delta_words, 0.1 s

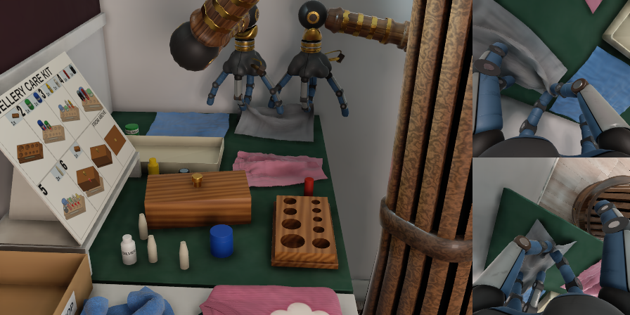R 216 569 1510, 0 100 0, -35 0 -94, 0, tips 0 -11 174, 115 0 177, 0 8 173, -116 0 177. L 21 570 1539, 0 100 1, -34 0 -94, 0, tips 0 11 175, 116 0 177, 0 -9 173, -116 0 177. Base. Camera 652, 0 44 90, 100 1 0

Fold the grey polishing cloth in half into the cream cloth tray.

R left 8 up 18 near 10 ccw 2t500508495i500500500m500487492r500500500 L left 9 up 18 near 12 ccw 2 close 1t500491494i500500500m500513492r500500500 B500500500
